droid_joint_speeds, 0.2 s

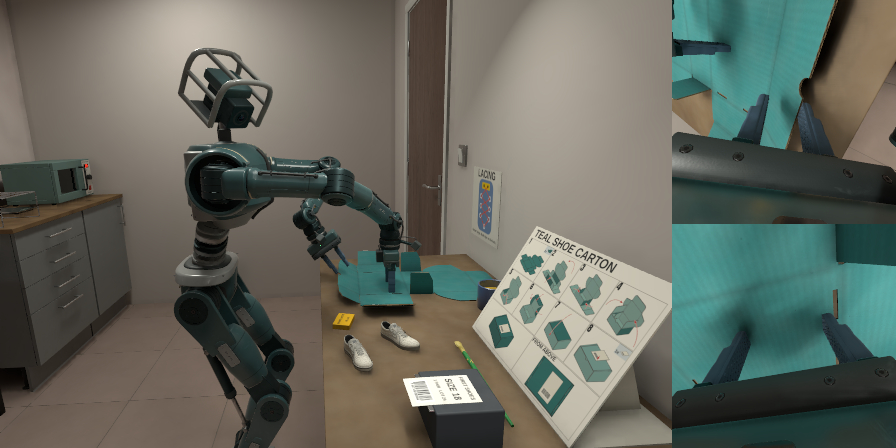R joints 88 9 -121 65 103 -61 58, 529 -57 15, 0 0 -100, -7 -100 0, 84. L joints 88 13 -122 123 37 -80 31, 374 26 53, 56 -4 -82, -82 6 -57, 35. Torso joints 407. Base. Camera 296 -1334 507, 5 97 -22, 100 -6 -3

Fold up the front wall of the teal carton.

[0.00, 0.00, 0.00, 0.00, 0.00, 0.00, 0.00, 0.23, 0.12, 0.05, 0.12, -0.06, 0.20, 0.06, -0.16, 0.69, 0.000, 0.000, 0.000, 0.00]
